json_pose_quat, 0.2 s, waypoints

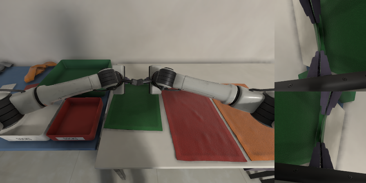R 647 -56 865, 73 18 -66, 67 1 74, 3. L 647 61 866, 73 -17 -66, -67 0 -74, 4. Base. Head 0 46. Camera 151 0 1285, 70 0 -72, 0 -100 0
{"right": {"position": [0.647, -0.056, 0.865], "rotation": [0.228, 0.616, 0.672, 0.342], "gripper": 0.003}, "left": {"position": [0.647, 0.061, 0.866], "rotation": [0.230, -0.620, 0.667, -0.343], "gripper": 0.004}, "base": [0.000, 0.000, 0.000], "head": [0.001, 0.799]}

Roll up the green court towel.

{"right": {"position": [0.646, -0.056, 0.865], "rotation": [0.228, 0.616, 0.671, 0.343], "gripper": 0.000}, "left": {"position": [0.646, 0.061, 0.866], "rotation": [0.231, -0.619, 0.667, -0.344], "gripper": 0.001}, "head": [0.001, 0.798]}
